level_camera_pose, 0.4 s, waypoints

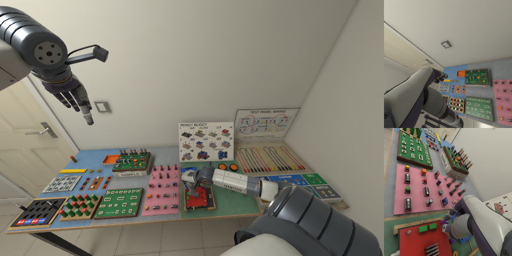R -25 711 417, -3 100 2, -81 -3 58, 1, tips 15 36 125, 16 59 126, 6 44 68, -10 41 59, -22 40 54. L -335 198 365, 0 100 0, 61 0 -80, 96, tips 15 12 123, 21 -106 124, 4 -106 125, -13 -107 122, -28 -104 102. Base. Camera 787, 0 57 82, 100 0 0
R494678354497600502419497558001t500500500i500500500m500500500r500500500l500500500 L416550341500600500561500420096t500500500i500500500m500500500r500500500l500500500 B500500500

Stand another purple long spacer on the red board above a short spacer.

R494678354497600502419497558004t500497500i500503500
